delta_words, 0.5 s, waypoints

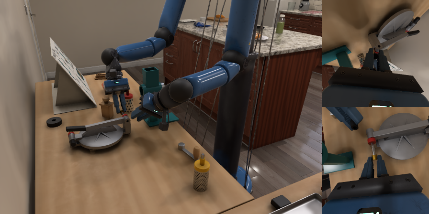R -163 461 896, 21 82 -53, -93 0 -36, 15. L -90 440 805, -67 62 41, -74 -59 -33, 16. Base. Camera 532, 0 45 89, 100 1 0

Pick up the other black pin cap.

R right 4 up 1 near 11 close 15 L right 0 close 16 B500500500
